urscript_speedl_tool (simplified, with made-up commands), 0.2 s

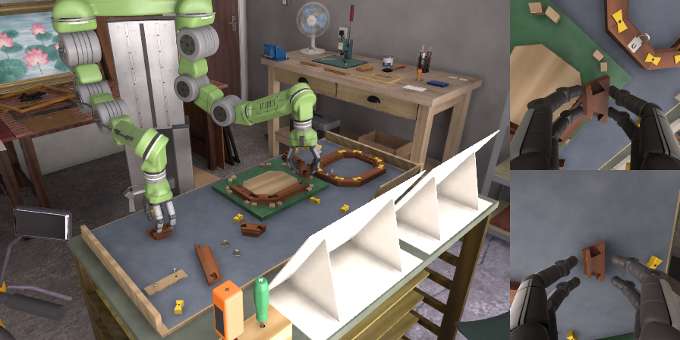R -291 693 1015, -5 100 7, -55 -9 83, 50, tips 18 -33 147, 18 33 147, -18 33 147, -18 -32 146. L 160 659 1273, 8 100 -1, 98 -8 -20, 35, tips 18 25 146, 18 -26 146, -18 -25 146, -18 26 146. Base. Camera 1633, -1 46 89, 100 2 0

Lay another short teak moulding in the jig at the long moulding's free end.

right: speedl(in_tool([0.000, 0.000, 0.000, 0.00, 0.00, 0.00]), a=5)
right: rq_move(154)
right: set_thumb([0.000, 0.000, 0.000])
right: set_index([0.000, 0.000, 0.000])
right: set_middle([0.000, 0.000, 0.000])
right: set_ring([0.000, 0.000, 0.000])
left: speedl(in_tool([0.040, -0.008, 0.042, -0.02, 0.00, -0.33]), a=5)
left: rq_move(215)
left: set_thumb([0.000, 0.000, 0.000])
left: set_index([0.000, 0.000, 0.000])
left: set_middle([0.000, 0.000, 0.000])
left: set_ring([0.000, 0.000, 0.000])
set_base([0.000, 0.000, 0.00])
